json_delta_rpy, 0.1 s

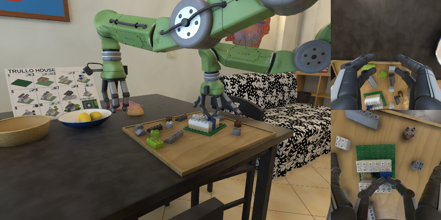R 392 -56 79, 5 -18 -98, -96 -26 0, 126, tips 18 -99 130, 18 104 128, -18 8 147, -18 -8 147. L 481 332 151, 0 0 -100, 100 1 0, 45, tips 18 30 147, 18 -30 147, -18 -31 146, -18 30 147. Base. Camera -137 540 303, 80 -54 -26, -56 -83 -1

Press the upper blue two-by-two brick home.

{"right": {"position": {"x": -0.2, "y": 0.6, "z": -2.4}}}
